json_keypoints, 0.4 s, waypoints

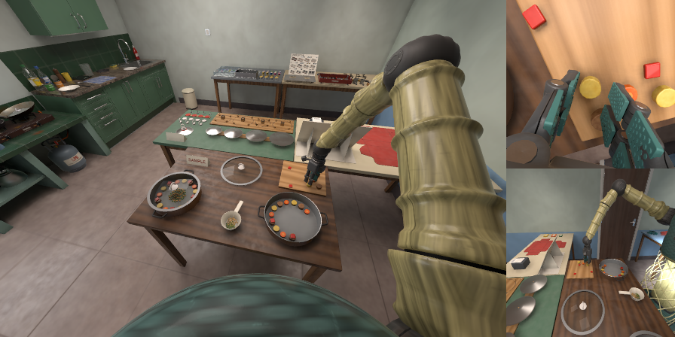R 787 -372 75, -1 0 -100, 60 -80 -1, 38. Camera 133 -4 803, 72 -3 -69, -4 -100 0
{"arm": {"points": [787.7, -372.0, 194.7, 769.5, -348.5, 74.8, 804.5, -395.0, 74.5]}}

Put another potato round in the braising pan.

{"arm": {"points": [788.7, -373.0, 160.4, 770.5, -349.6, 40.6, 805.5, -396.0, 40.3]}}
